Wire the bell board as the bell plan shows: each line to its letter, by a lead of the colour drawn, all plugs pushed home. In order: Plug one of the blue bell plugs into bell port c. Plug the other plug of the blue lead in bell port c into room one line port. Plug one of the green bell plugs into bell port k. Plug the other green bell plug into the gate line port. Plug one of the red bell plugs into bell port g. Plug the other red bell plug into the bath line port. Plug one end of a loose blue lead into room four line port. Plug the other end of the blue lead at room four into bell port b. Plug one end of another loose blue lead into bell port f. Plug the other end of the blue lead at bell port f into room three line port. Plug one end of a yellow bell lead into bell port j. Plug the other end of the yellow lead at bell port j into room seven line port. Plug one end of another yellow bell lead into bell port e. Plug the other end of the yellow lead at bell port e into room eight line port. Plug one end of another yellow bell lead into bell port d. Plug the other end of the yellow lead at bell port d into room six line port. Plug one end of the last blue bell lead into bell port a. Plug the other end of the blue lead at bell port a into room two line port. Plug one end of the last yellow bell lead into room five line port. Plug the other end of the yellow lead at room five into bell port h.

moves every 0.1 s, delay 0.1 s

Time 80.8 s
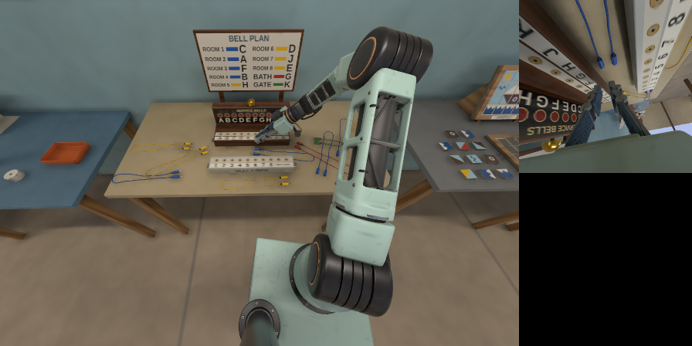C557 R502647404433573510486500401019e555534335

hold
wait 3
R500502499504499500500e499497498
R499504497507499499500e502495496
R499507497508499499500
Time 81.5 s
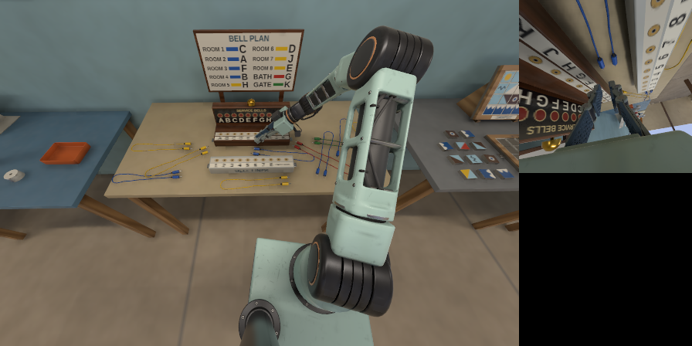C557 R502647404432573511487502401019e554534334

R500510499507500499500
R500515500504500499500
R499516500
R500520500
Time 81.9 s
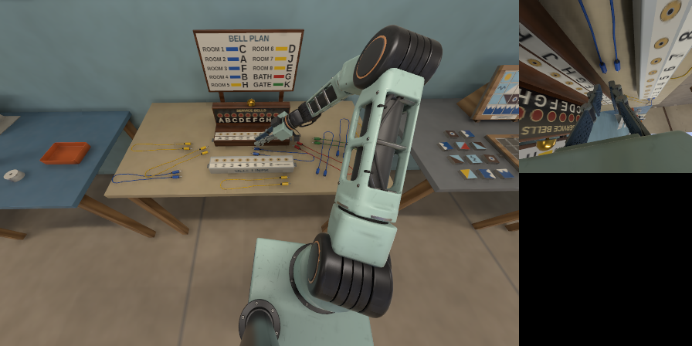C557 R501652403434573517487512402019e557535334

R501522500
R501520499
R500515500
R500508500
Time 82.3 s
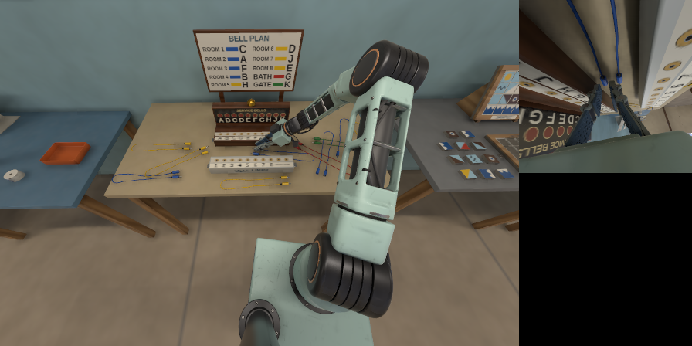C557 R501661403434573517488512401019e559541337

hold
hold
R500499500500500500481
hold
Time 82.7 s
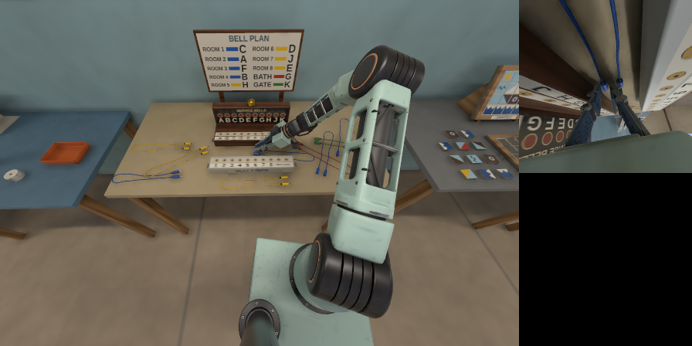C557 R502663403434573517487512402019e560543338

hold
hold
hold
hold
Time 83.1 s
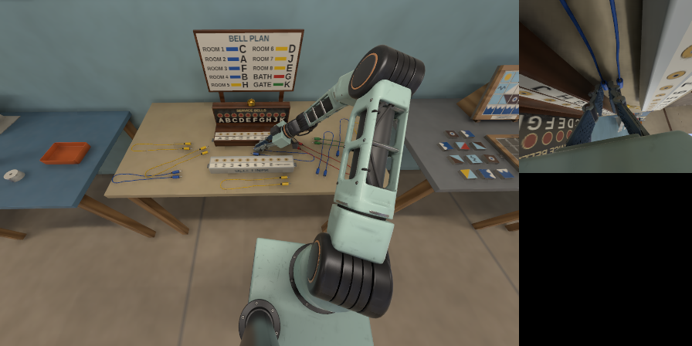C557 R502662403434573517487512402013e560542338

R500490500
R500478500
R499465500
R497456501500498499500e484469484
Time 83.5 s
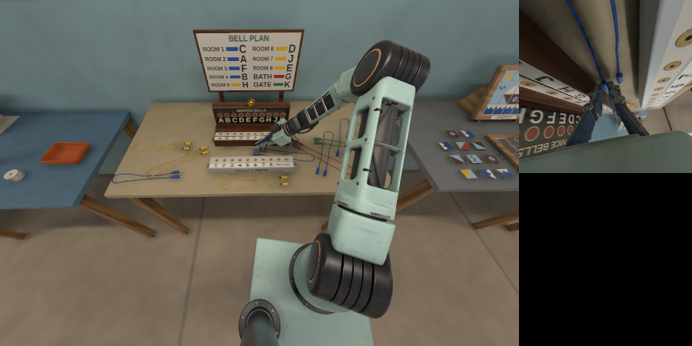C557 R502658403434573518487512402013e559539336

R494448503500496496500
R490444506499492493500
R487451508496487487500
R486459509494482482500
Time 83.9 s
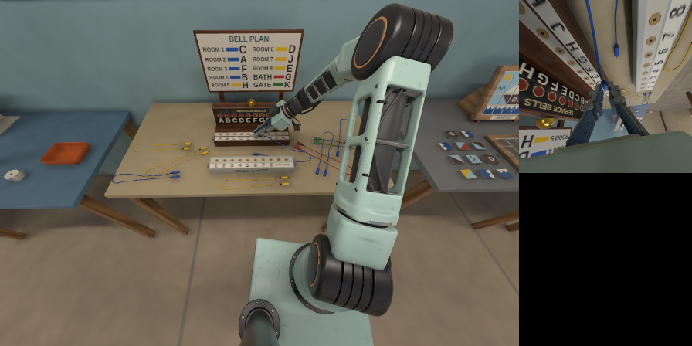C556 R499636404437576514494513401013e550526329

R486475508494479478500
R489491506496477476500
R489499505501476477500
R488502505507477479500
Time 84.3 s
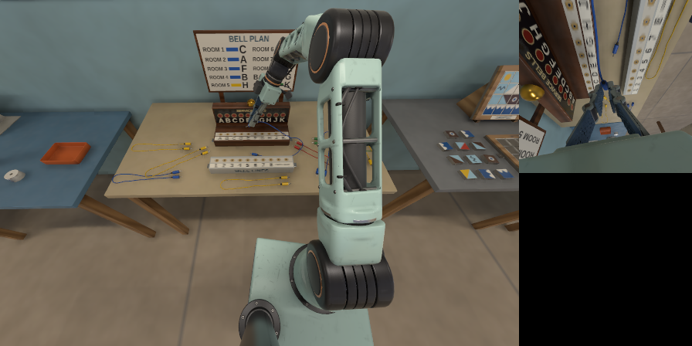C557 R493624407463592491526502404013e531529332

R488502504510476480500
R487502504512475480500
R486502505514476482500
R484501505516476484500
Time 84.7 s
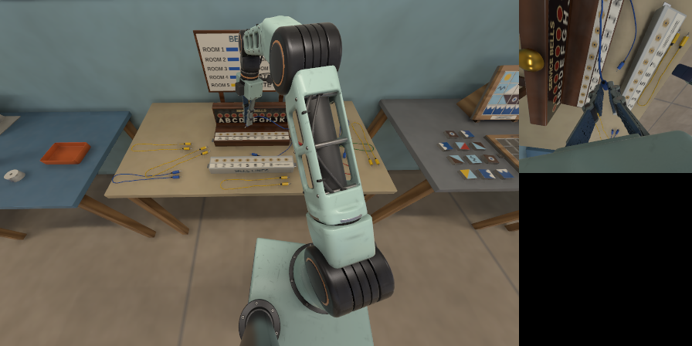C557 R488624409495600496559500419013e516531331

R484501506517475485500
R483501507518476486500e474486474
R482502508519476488500e475486472
R481502508520476490500e479487472
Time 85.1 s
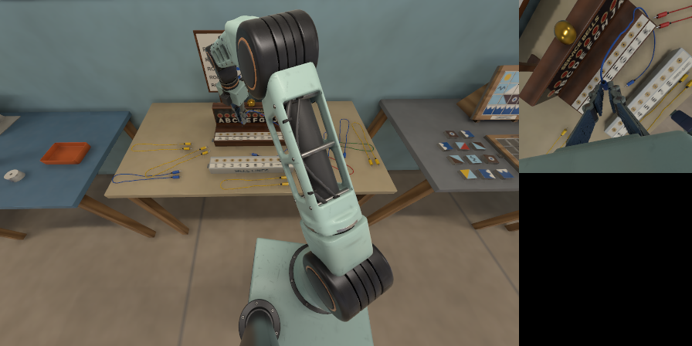C557 R481624412515596523584500445013e505526321

R482503509521476492500
R482505509522476494500
R484511507519478496500
R488520505516481497500
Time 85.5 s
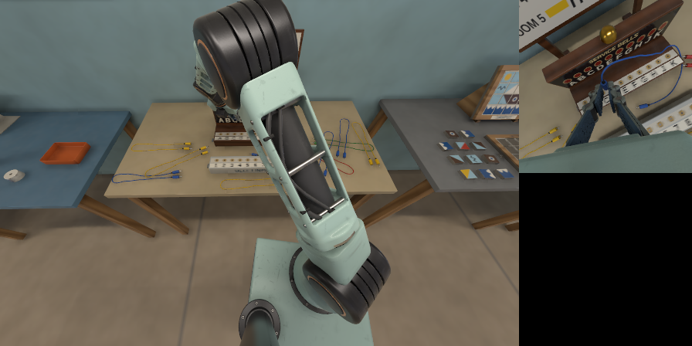C557 R473625416512582557598500479013e496521309

R495529502512487499500
R499533500508491500500
R501528500505496500500
R501521500502499500500
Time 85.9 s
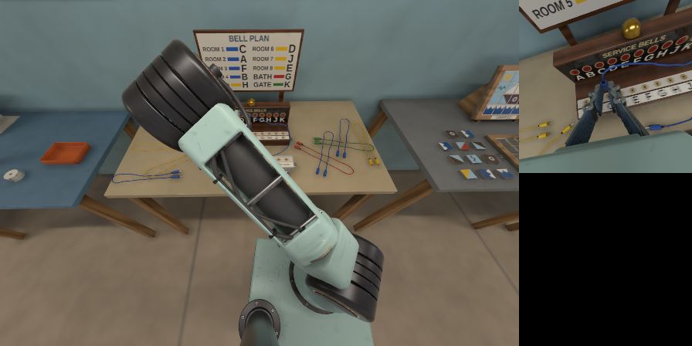C557 R470636417499570572600500501013e476531300

R501512500
hold
R500500500
hold
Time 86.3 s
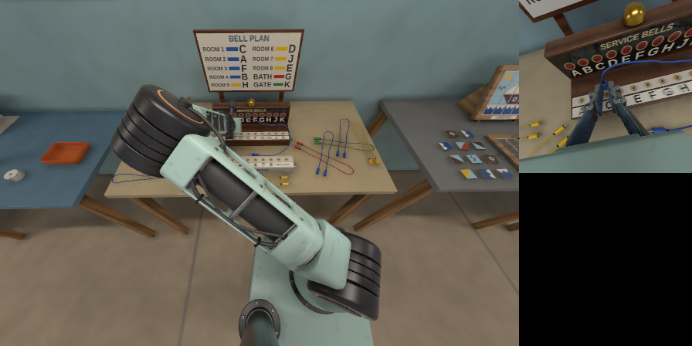C557 R470642417499568573600500502013e470539298

hold
hold
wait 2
R499505497501500500500
R498508495
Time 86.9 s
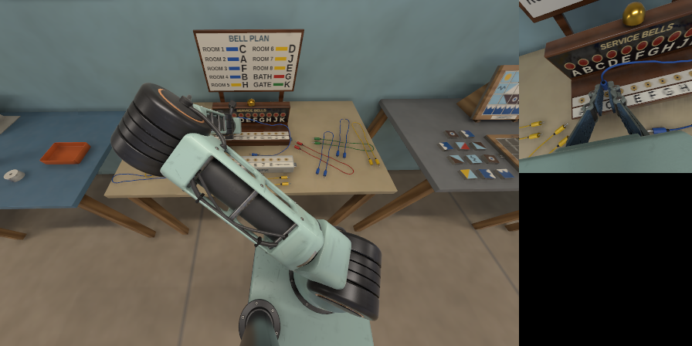C557 R470642417499568573600500502013e470538298

R497508496
R500506498
R500505500
R500504500
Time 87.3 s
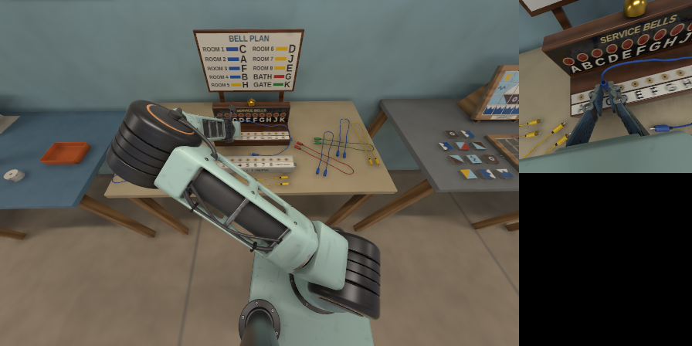C557 R469645416499568574600500502013e466543296

R500504500
R500504501
R499504502
R500504501
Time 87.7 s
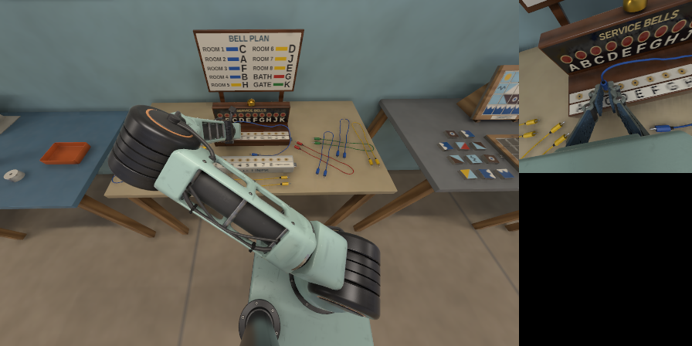C557 R469647416499568574600500502013e465544296

R500504500
R500505499
hold
hold
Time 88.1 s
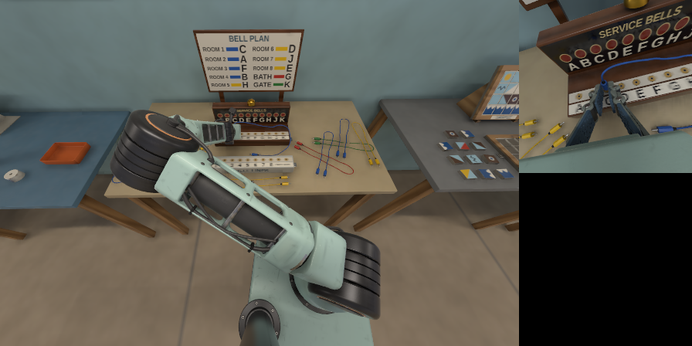C556 R469648416498567574600500502013e464546296

hold
R501505499
R501508499
R501511499
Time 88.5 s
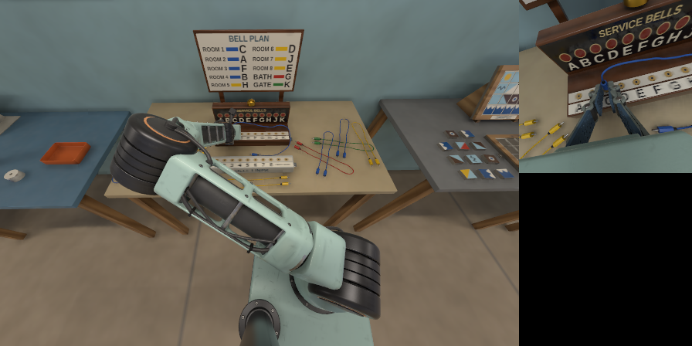C556 R469649416498567574600500502013e464547296

R501512499
hold
R501510499
R501505499499501499500
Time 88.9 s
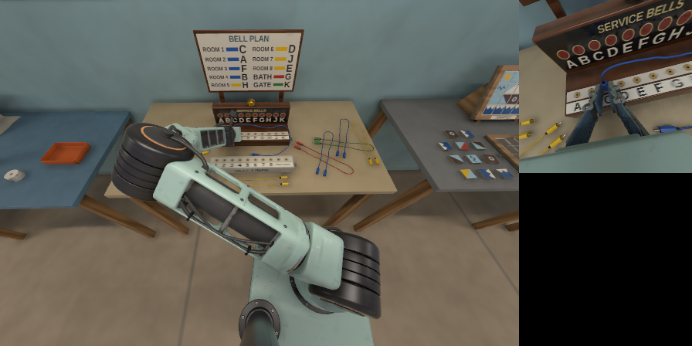C556 R469651416498567575600501502013e462550295

R501502499
hold
hold
R501502499499500500510
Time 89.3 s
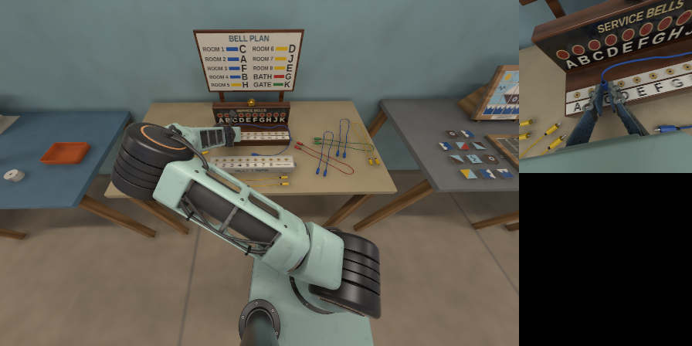C557 R469651416499567575600500501013e462550295

R501502499499500500509
hold
R500500500
R500496496
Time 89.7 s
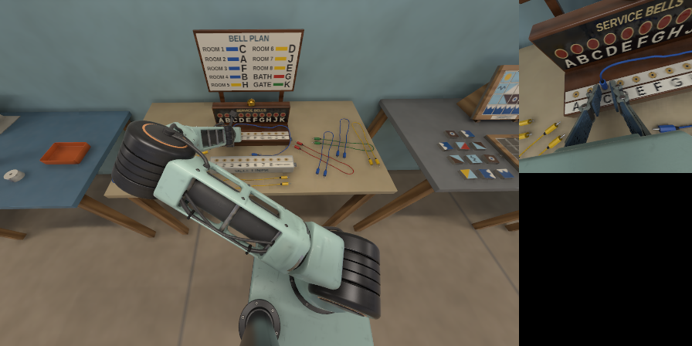C557 R469651416499567574600500501022e462550295

R500489488
R500479479
R500471474500501500500
R501464470498506500500
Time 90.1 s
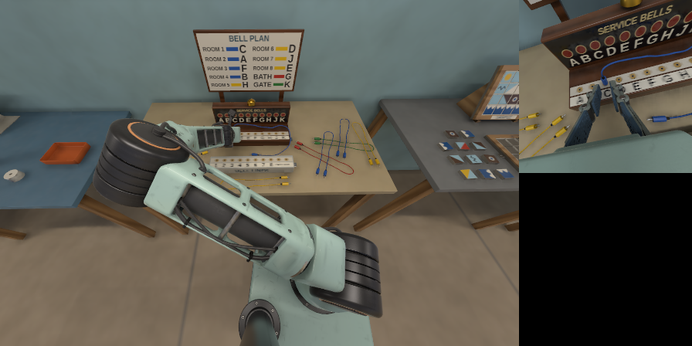C557 R469644409499567574600500501022e463545290

R502459467496514499500
R505463465495522500500e537450487
R509476463493528501500e527468493
R512489466489531503500
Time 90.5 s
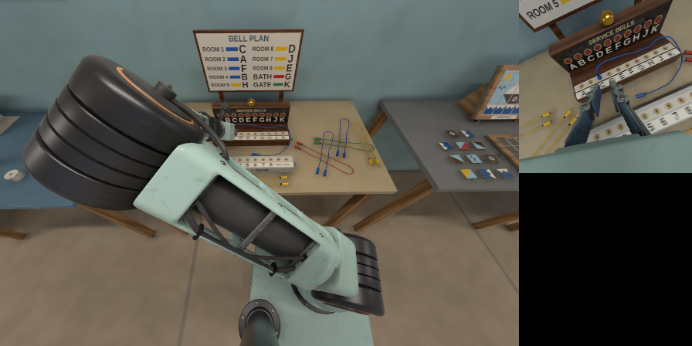C556 R471629395515571568597501477022e474524282

R514494474486531506500
R515496483483530509500
R515497491482527512500
R515498498481525516500
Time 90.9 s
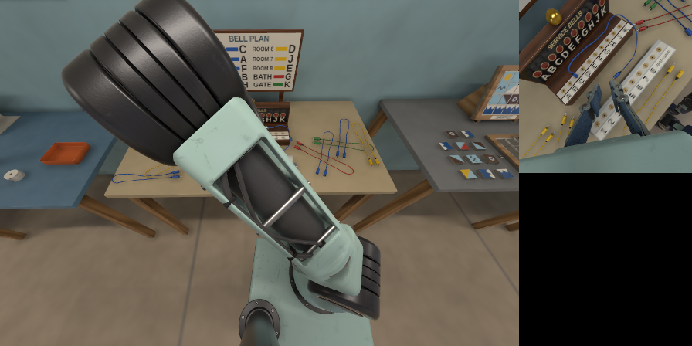C557 R477626384532586541578501437022e484518288

R516499503482524519500
R517499507483523521500e532500536
R517499509484522524500e535502535
R517500511486521526500
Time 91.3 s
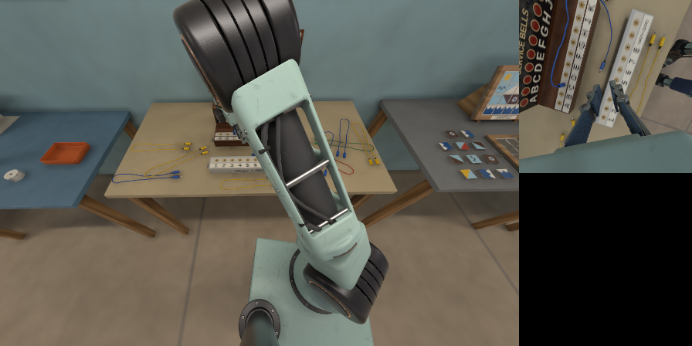C557 R484626386514599508552500414022e497517304

R518500513488520526500
R518500513491520527500
R519501512493520528500
R519506511495520528500
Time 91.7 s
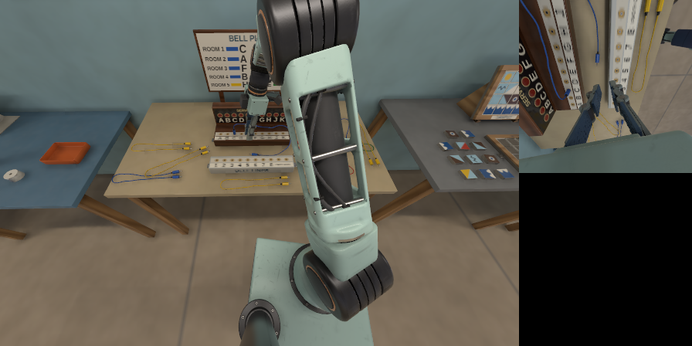C557 R492626391475597494524500403022e513517316

R516516510497519527500
R512528508498516524500e535515522
R509537505500513519500
R505539502501510514500
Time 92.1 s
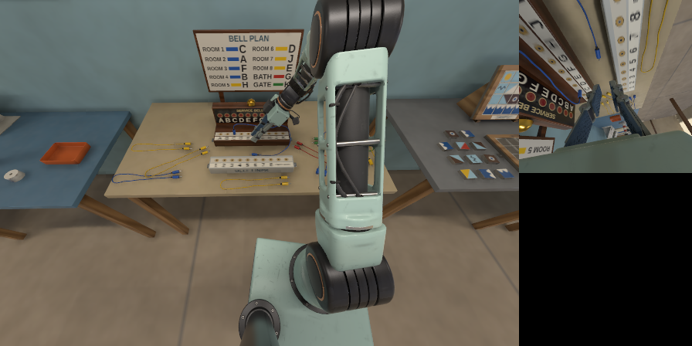C557 R498635394441581501499500400022e530521325

R503533500501507509500
R501521501501504505500
R500510500
R501502500500501500500
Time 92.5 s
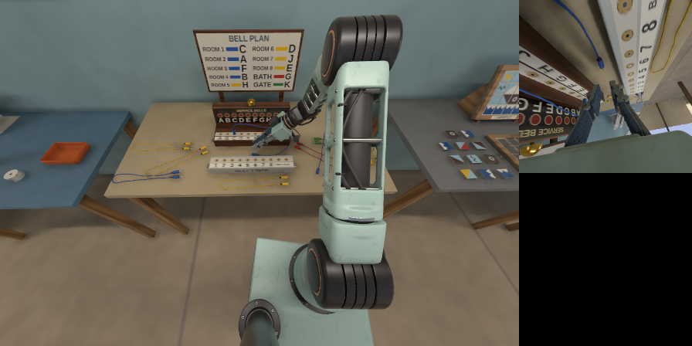C557 R499647395432573507490500401022e539529333

hold
R500500500
hold
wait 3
R499501500500500500497
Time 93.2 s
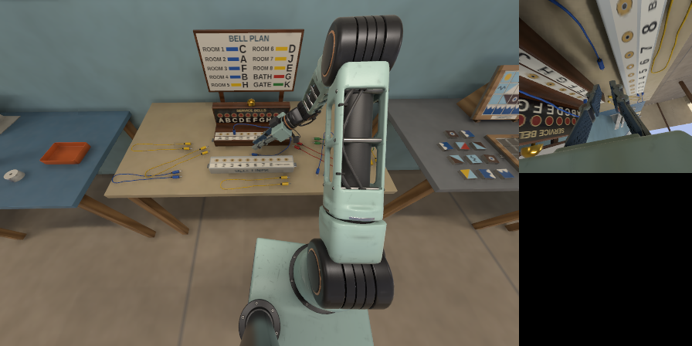C557 R499647395432573508489500401022e539529333

R499503499
R499507499
R499511500
R500515500
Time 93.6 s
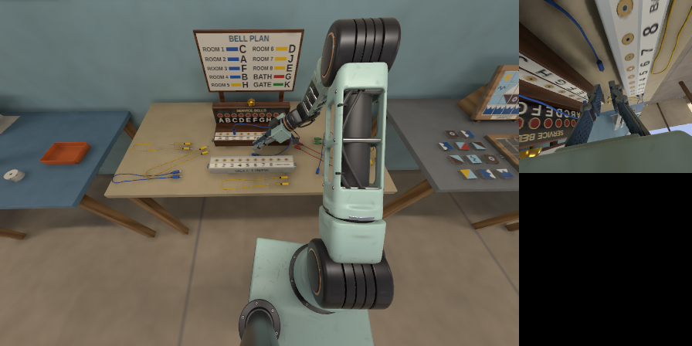C557 R498649394432573507489500401019e539530333

R500517500
R500519500
R500522500e500515510
R501520500e499514509
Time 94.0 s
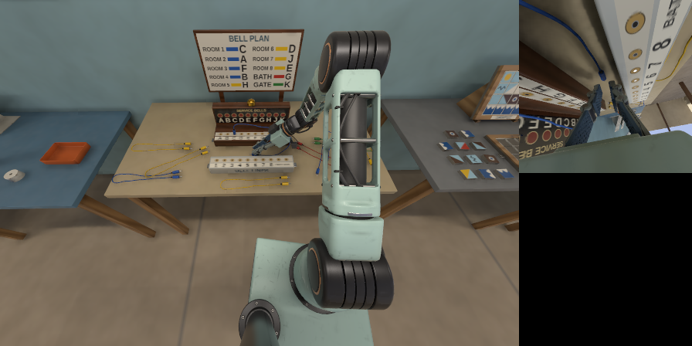C557 R498657394432573507489500401019e540535337

R500515500500501500500
R500508500
hold
hold
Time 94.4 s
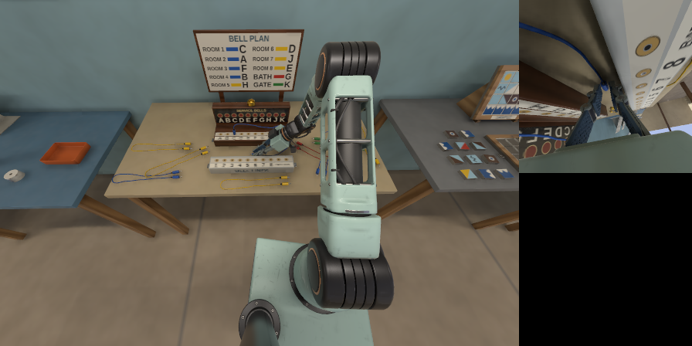C557 R498663394432573508489500401019e540540339

R500500500500500500481
hold
hold
hold
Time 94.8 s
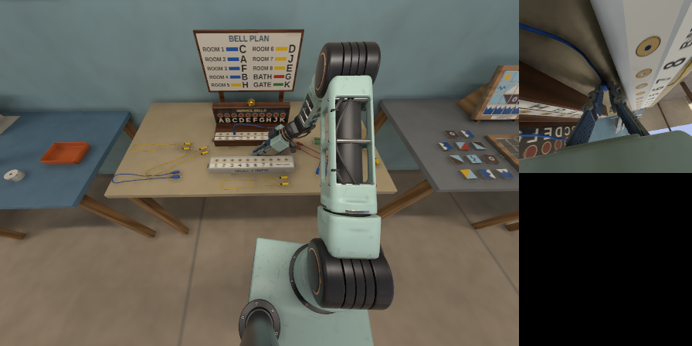C557 R498663394432573508489500401013e540540340

hold
hold
R500489500
R500476500
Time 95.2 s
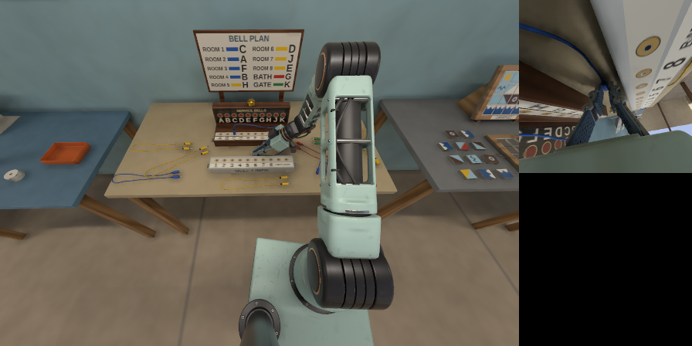C557 R498663394432573508489500401013e540540339

R499463499500499499500
R497455499500497499500
R493446499499493496500e484470477
R488443498499488493500e477473477
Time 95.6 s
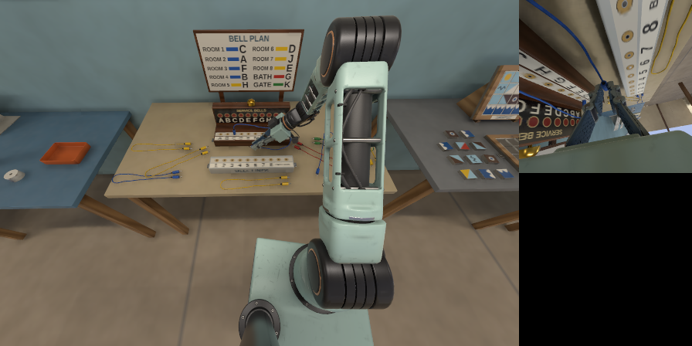C557 R498645394433574506491501400013e539530333

R480448500500481489500e472484483
R476460503501475486500
R475477506503472484500
R475491507505471484500
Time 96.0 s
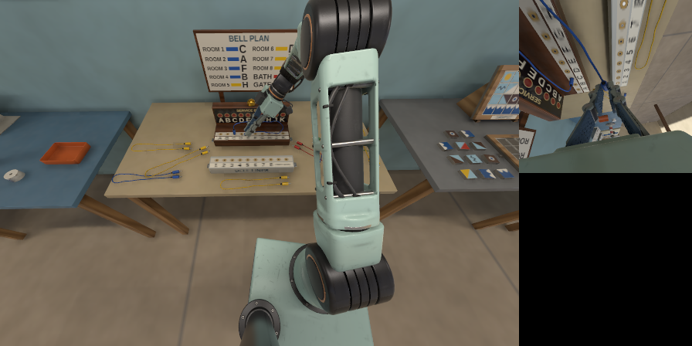C557 R489624395448585489521501402013e528522325

R475499506507471484500
R475500505509471484500
R475500504511472485500
R476500502512473486500
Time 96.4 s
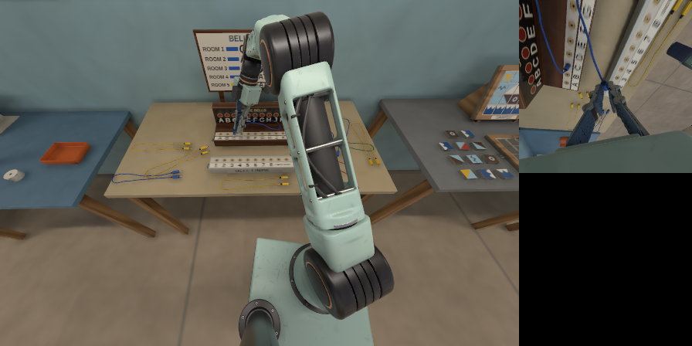C557 R478623397478596483561500421013e514528328

R476501499515473487500e468494480
R477501496517474488500e470486471
R477500492520475489500
R478501489522477490500
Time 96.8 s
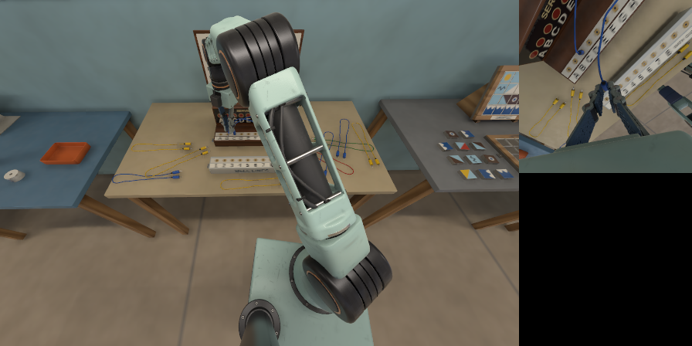C557 R468624396501600502587500451013e501527320

R479501483525479490500
R480501478526481491500
R481502475526484494500
R483505475526487496500e478491444
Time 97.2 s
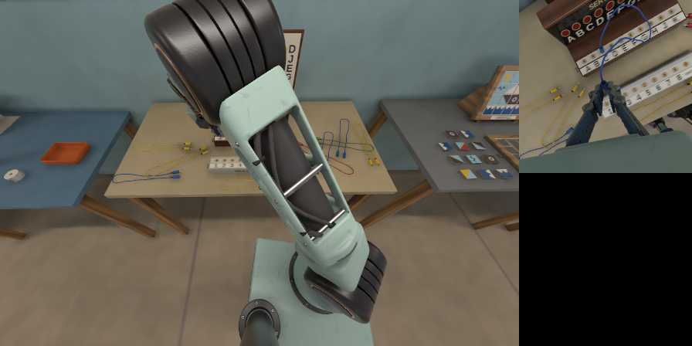C557 R459625389508591540598500481013e492517299

R487511477523489497500e472502448
R490519479519490499500e460517447
R493525482514492499500e450534443
R497530485510495499500e448548446
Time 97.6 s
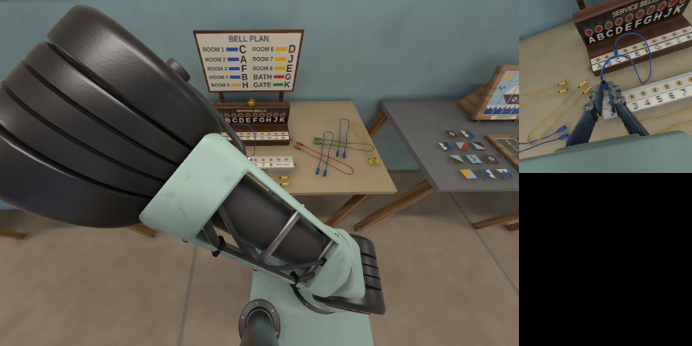C557 R453631379501574567600500498013e480517276

R500531490507498500500
R502527496504499500500
R501520499
R501510500
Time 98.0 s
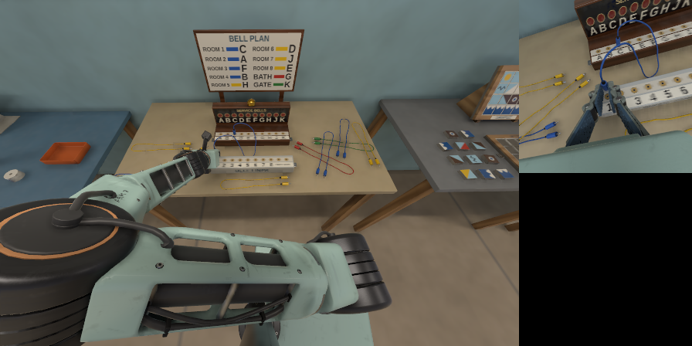C557 R453642376499568573600500502013e462537258

hold
hold
hold
R500501500
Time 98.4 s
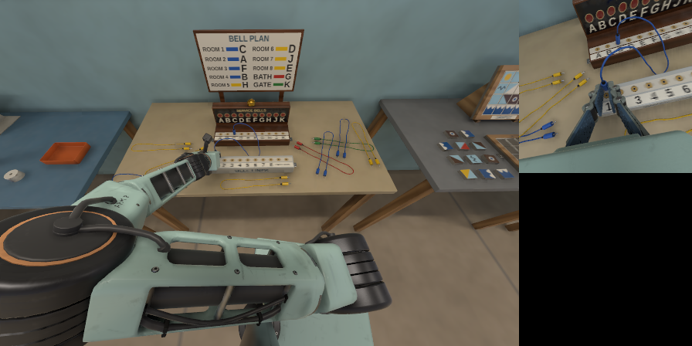C557 R453644376499568573600500502013e460540257

hold
hold
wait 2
R498502496
R496505492501500501500
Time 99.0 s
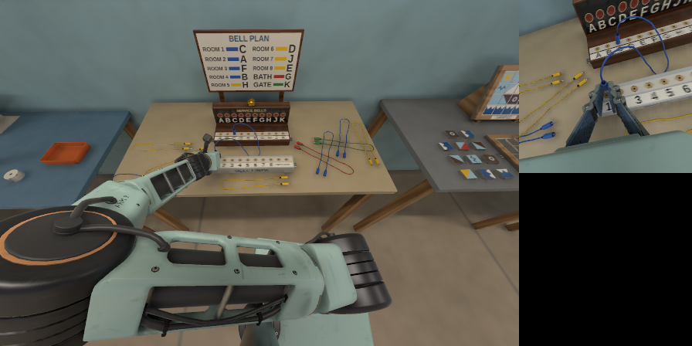C557 R453644375499568573600500501013e460540257

R496506494
R498504498
R500503501
R500504501
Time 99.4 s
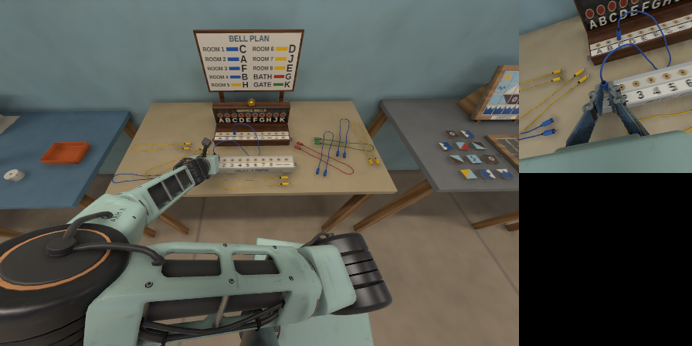C557 R451646373499567574600500502013e458543254

R500504501
R500504501
R500504500
R500504499
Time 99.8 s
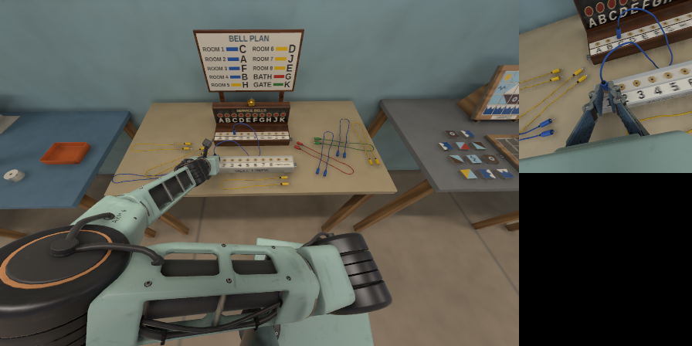C557 R451648374499567574600500502013e457545254

hold
R500502500
hold
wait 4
R500505499
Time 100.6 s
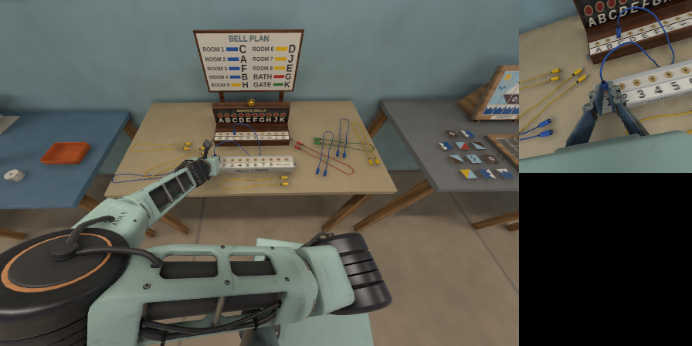C557 R451649374499567574600501501013e457546254

R500508499
R500511499
R500511499
R500510499
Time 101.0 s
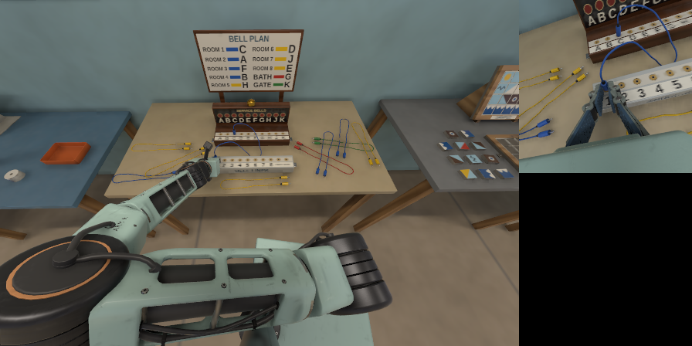C556 R451650374498566575600501501013e455549253

hold
R500503499
R500502499
R500501499
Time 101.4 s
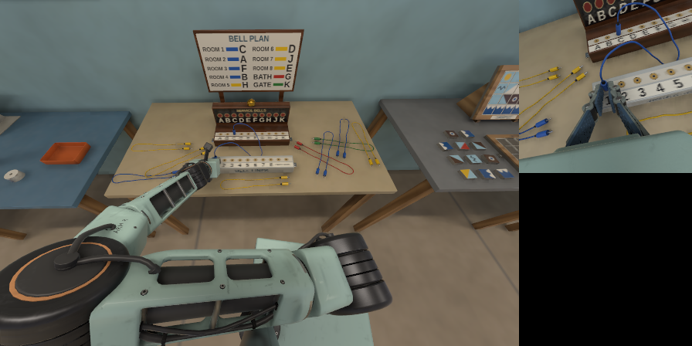C557 R451651374498567575600501501013e455550252

hold
hold
R500501499499500500510
R500501499499500500509
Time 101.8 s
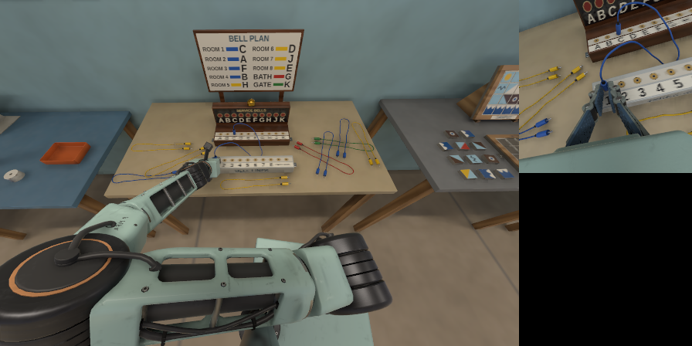C557 R451651374498567574600501501013e455549253

hold
hold
R500496496499500499500
R500488490496500499500
